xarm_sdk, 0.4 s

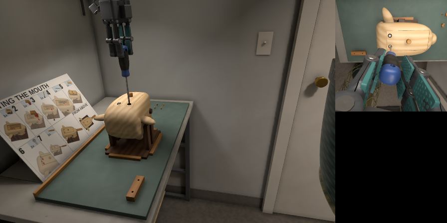R 718 -258 1223, 0 0 -100, -14 -99 0, 31. Base. Camera 293 341 1329, 37 -83 -42, -92 -39 -4
arm.set_servo_cartesian([717.7, -258.2, 1223.1, 179.9, 0.2, -8.0])
arm.set_gripper_position(234)
base.move(0.0, 0.0, 0.0)

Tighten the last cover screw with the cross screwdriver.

arm.set_servo_cartesian([722.4, -252.7, 1249.0, 180.0, 0.5, 9.5])
arm.set_gripper_position(0)
base.move(-0.1, 0.0, 0.0)
